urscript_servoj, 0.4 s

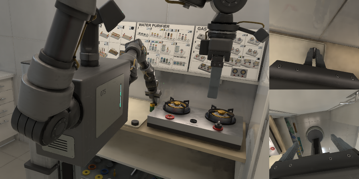R joints 164 -1 -141 93 -32 72 -172, 450 -75 479, 0 0 -100, 0 -100 0, 110. L joints 42 111 -109 79 -13 -5 -24, 72 917 41, 7 54 -84, 99 -12 0, 11. Torso joints 722. Base. Camera 439 -655 631, -31 90 -30, 94 34 5
servoj([2.8591, -0.0155, -2.4557, 1.6145, -0.5545, 1.2512, -3.0048]) # right
rq_move(0) # right
servoj([0.7304, 1.9345, -1.9026, 1.3842, -0.2186, -0.0852, -0.4124]) # left
rq_move(230) # left
set_torso([0.722])
set_base([0.000, 0.000, 0.0000])

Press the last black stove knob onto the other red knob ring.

servoj([2.8579, -0.0170, -2.4557, 1.6128, -0.5544, 1.2516, -3.0045]) # right
servoj([0.6657, 2.1025, -1.7008, 1.7041, -0.3657, -0.2320, -0.3828]) # left
rq_move(255) # left
